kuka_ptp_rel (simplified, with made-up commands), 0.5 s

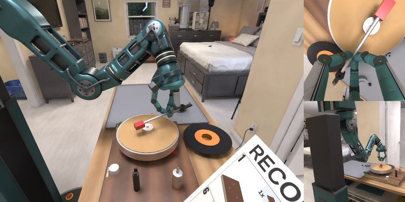R joints -2 29 103 -38 -108 -134, 525 -50 146, 0 1 -100, -44 90 0, 4, tips 0 -15 153, 7 4 150, -6 4 151. Torso joints 789. Base. Camera 445 -495 423, 6 88 -47, 100 -7 -1

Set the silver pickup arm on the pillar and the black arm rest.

PTP_REL {A1 17.61, A2 0.84, A3 -0.72, A4 0.23, A5 -0.26, A6 0.14}
GRIP(0.0)
SET_thumb({thumb_x 0.0, thumb_y 1.1, thumb_z -0.2})
SET_index({index_x 1.0, index_y 0.0, index_z 0.9})
SET_middle({middle_x -1.0, middle_y 0.0, middle_z 0.0})
